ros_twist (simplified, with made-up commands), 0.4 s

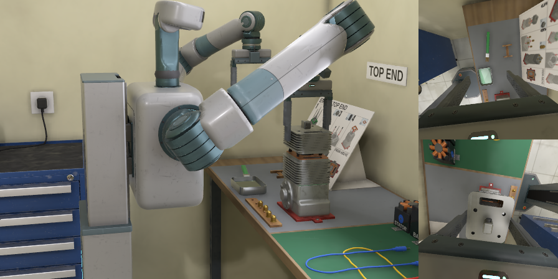R 484 89 1092, 0 0 -100, -100 1 0, 108. L 422 434 1164, 0 0 -100, 100 -2 0, 108. Base. Camera -190 -1444 1428, 23 95 -21, 97 -24 0

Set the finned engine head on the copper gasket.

right_twist: {linear: {x: 0.001, y: 0.002, z: -0.008}, angular: {x: 0.00, y: 0.00, z: 0.00}}
right_gripper: {position: 0.098}
left_twist: {linear: {x: 0.000, y: 0.000, z: 0.000}, angular: {x: 0.00, y: 0.00, z: 0.00}}
left_gripper: {position: 0.108}
cmd_vel: {linear: {x: 0.000, y: 0.000}, angular: {z: 0.000}}
